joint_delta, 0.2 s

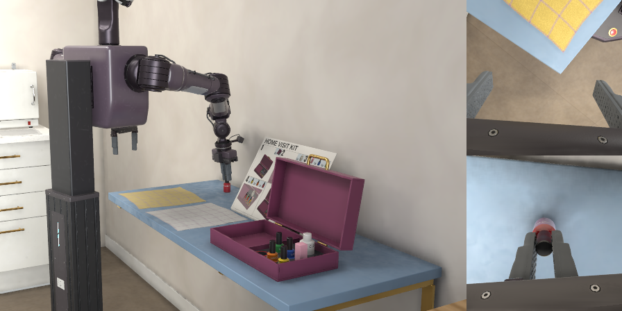R joints 80 -1 -112 47 -62 1 147, 598 -19 63, 14 -1 -99, -8 -100 0, 16. L joints 115 76 -129 140 -75 -8 76, 296 271 181, 0 -1 -100, -96 -27 0, 110. Torso joints 812. Base. Camera -1158 -1817 607, 70 70 -18, 71 -71 0

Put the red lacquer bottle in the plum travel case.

R508508507516492496507484 L500500500500500500500500 B500500500
